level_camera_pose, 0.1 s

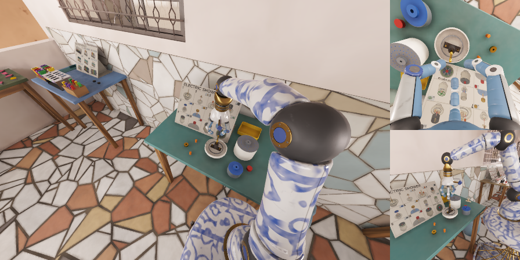R 114 504 444, 0 100 1, -77 -1 64, 42, tips 0 -29 146, 25 14 146, -25 14 146. Base. Camera 1527, 0 75 66, 100 0 0
R529626361500600501423499564042t500500500i500500500m500500500 B500500500

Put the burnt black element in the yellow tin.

R531635359500600500419500559042
